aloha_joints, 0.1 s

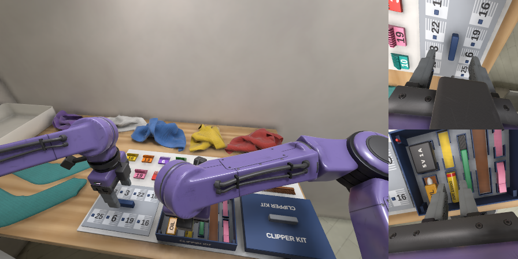R joints 107 23 90 123 -50 -114 -31, 363 -11 73, 26 -6 -96, -21 -98 0, 23. L joints 125 52 67 116 -37 -104 -10, 437 188 81, 0 0 -100, -98 19 0, 60. Torso joints 543. Base. Camera 137 -5 515, 80 -5 -59, -6 -100 0
[2.179, 0.916, 1.165, 2.027, -0.645, -1.809, -0.175, 0.64, 1.870, 0.406, 1.575, 2.150, -0.871, -1.990, -0.535, 0.24, 0.543, 0.000, 0.000, 0.000]

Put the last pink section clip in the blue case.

[2.178, 0.914, 1.165, 2.026, -0.645, -1.808, -0.175, 0.64, 1.919, 0.479, 1.524, 2.066, -0.782, -2.001, -0.419, 0.24, 0.543, 0.000, 0.000, 0.000]
